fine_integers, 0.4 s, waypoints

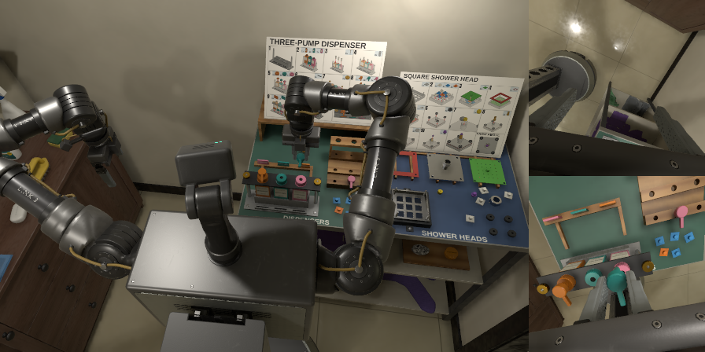R 525 -128 1084, 0 0 -100, -5 -100 0, 27. L 380 420 1166, 0 0 -100, 99 16 0, 110. Base. Camera -260 -150 2057, 58 11 -81, 11 -99 -6
52526,-12797,108362,31360,-780,50,2661,38019,41989,116643,-20409,-23880,-35,11000,0,0,0

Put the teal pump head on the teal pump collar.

50042,-6920,106609,31368,-915,-21,2145,38012,42009,116636,-20452,-23865,-8,11000,-21,0,0
